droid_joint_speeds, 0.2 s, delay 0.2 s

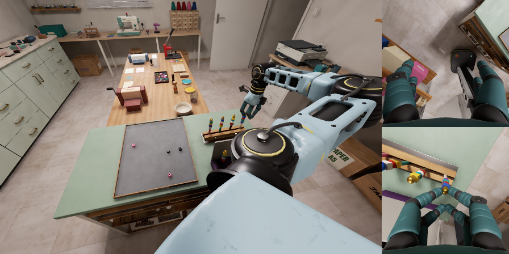R joints 74 124 -89 90 -81 79 -104, 168 -671 158, -3 1 -100, -36 -93 0, 7, tips 18 -12 131, 19 12 131, -19 6 130, -19 -6 130. L joints 123 70 -96 109 -71 110 -49, 402 318 359, 0 0 -100, 0 -100 0, 112, tips 19 66 131, 19 -66 131, -19 -66 131, -19 66 131. Torso joints 736. Base. Head -54 46. Camera 98 -66 617, 40 -57 -72, -81 -58 0

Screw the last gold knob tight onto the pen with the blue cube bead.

[-0.10, 0.01, 0.04, 0.06, 0.09, -0.06, 1.20, 1.00, 0.000, 0.000, 0.000, 0.000, 0.000, 0.000, 0.000, 0.000, 0.000, 0.000, 0.000, 0.000, 0.00, 0.00, 0.00, 0.00, 0.00, 0.00, 0.00, 0.00, 0.000, 0.000, 0.000, 0.000, 0.000, 0.000, 0.000, 0.000, 0.000, 0.000, 0.000, 0.000, 0.000, 0.000, 0.000, 0.00, 0.00, 0.00]
